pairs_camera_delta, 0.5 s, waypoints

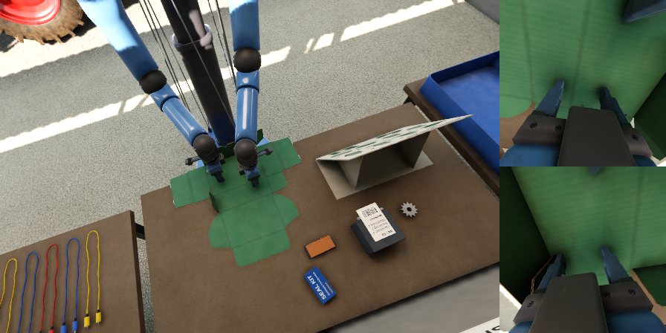R -135 24 1019, 11 44 89, 32 83 -45, 69. L 10 42 988, 11 43 89, -34 -83 44, 70. Base. Camera 1717, -11 -44 -89

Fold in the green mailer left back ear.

R: position x=+1 y=+5 z=+9 rotation rx=+0.2 ry=+0.0 rz=+0.0 grip=+1 | L: position x=+47 y=-34 z=-56 rotation rx=+4.5 ry=-18.0 rz=-17.6 grip=-25 | base forward=+0 left=+0 turn_left=+0.0
